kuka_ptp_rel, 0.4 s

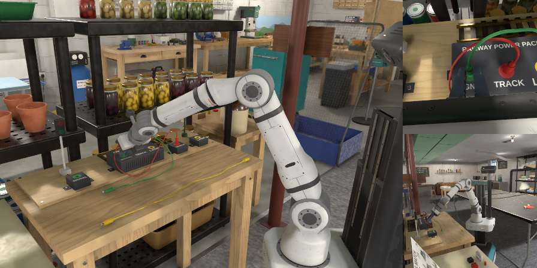R joints 19 24 96 -49 27 66, 679 -287 83, 49 -52 -70, -72 -69 0, 11. Torso joints 288. Base. Camera 406 851 592, -1 -94 -35, -100 0 3

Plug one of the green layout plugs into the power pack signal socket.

PTP_REL {A1 0.05, A2 0.12, A3 0.04, A4 -0.39, A5 -0.28, A6 0.35}
GRIP(22.5)
